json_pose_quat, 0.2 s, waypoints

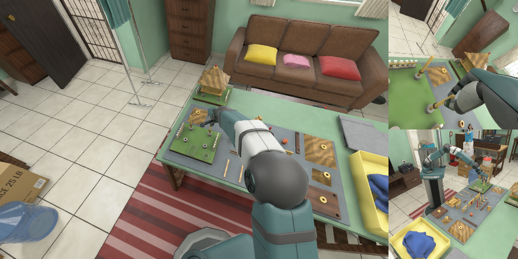R 215 699 149, 3 4 -100, 21 98 4, 0, tips 16 36 124, 17 56 125, 6 45 62. Base. Head 72 54. Camera -37 242 803, 18 55 -81, 95 -32 0
{"arm": {"position": [0.215, 0.699, 0.149], "rotation": [0.014, 0.104, 0.994, 0.020], "gripper": 0.000, "thumb": [0.016, 0.036, 0.124], "index": [0.017, 0.056, 0.125], "middle": [0.006, 0.045, 0.062]}, "base": [0.000, 0.000, 0.000], "head": [1.248, 0.949]}

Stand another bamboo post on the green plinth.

{"arm": {"position": [0.215, 0.699, 0.145], "thumb": [0.017, 0.041, 0.122], "index": [0.017, 0.050, 0.124]}}
